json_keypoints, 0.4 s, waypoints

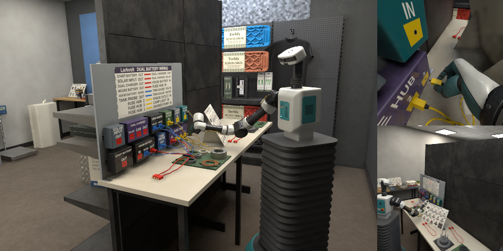R 459 -646 926, 40 -41 -82, -70 -71 1, 4, tips 16 33 124, 16 57 126, 7 45 63, -10 43 56, -22 42 51. Base. Camera 1091 1350 1453, -29 -93 -21, -95 30 -2
{"arm": {"points": [410.3, -597.0, 1024.7, 466.9, -637.4, 926.2, 450.2, -654.3, 926.4], "thumb": [15.8, 32.5, 124.0], "index": [15.9, 57.2, 125.6], "middle": [6.7, 45.5, 62.7], "ring": [-10.1, 43.4, 55.7], "little": [-22.0, 42.1, 50.6]}, "base": [0.0, 0.0, 0.000]}

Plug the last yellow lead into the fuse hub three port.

{"arm": {"points": [407.7, -598.3, 1019.7, 463.6, -639.9, 921.5, 449.4, -654.0, 921.4], "thumb": [16.8, 43.5, 121.0], "index": [17.9, 45.2, 121.6], "middle": [6.7, 44.7, 63.6], "ring": [-10.2, 43.7, 55.6], "little": [-21.6, 42.1, 50.5]}, "base": [0.1, 0.2, 0.000]}
